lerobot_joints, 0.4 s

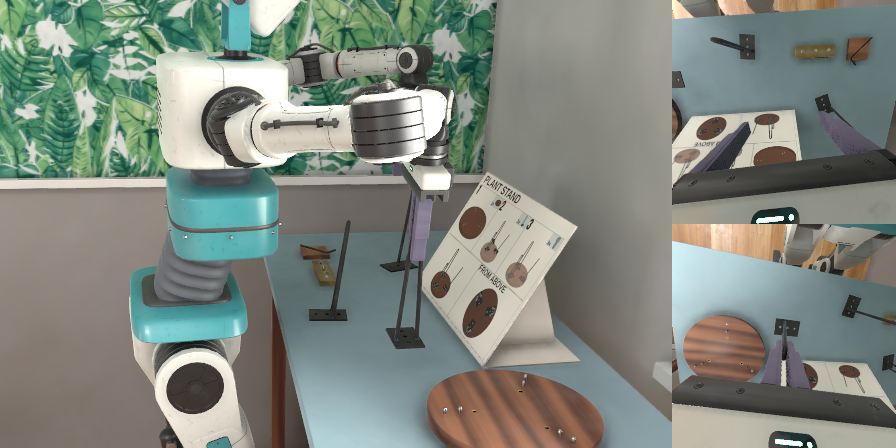R joints 114 66 -108 129 -77 80 -113, 348 -228 243, 1 13 -99, 10 99 13, 8. L joints 97 38 -86 96 96 -97 58, 478 173 273, 0 0 -100, 0 100 0, 128. Torso joints 395. Base. Camera -122 -1397 666, 26 92 -29, 97 -26 3
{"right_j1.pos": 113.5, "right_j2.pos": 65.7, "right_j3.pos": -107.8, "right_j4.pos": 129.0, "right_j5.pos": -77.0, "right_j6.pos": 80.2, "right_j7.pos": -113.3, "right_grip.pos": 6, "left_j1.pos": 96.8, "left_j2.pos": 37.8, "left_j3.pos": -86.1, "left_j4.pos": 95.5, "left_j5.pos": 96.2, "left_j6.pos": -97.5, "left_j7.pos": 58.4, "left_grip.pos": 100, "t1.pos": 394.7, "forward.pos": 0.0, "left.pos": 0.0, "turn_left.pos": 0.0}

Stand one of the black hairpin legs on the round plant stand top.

{"right_j1.pos": 115.4, "right_j2.pos": 73.2, "right_j3.pos": -107.2, "right_j4.pos": 130.4, "right_j5.pos": -78.3, "right_j6.pos": 83.6, "right_j7.pos": -100.9, "right_grip.pos": 0, "left_j1.pos": 96.8, "left_j2.pos": 37.8, "left_j3.pos": -86.1, "left_j4.pos": 95.6, "left_j5.pos": 96.2, "left_j6.pos": -97.5, "left_j7.pos": 58.4, "left_grip.pos": 100, "t1.pos": 394.8, "forward.pos": -0.1, "left.pos": 0.0, "turn_left.pos": 0.0}
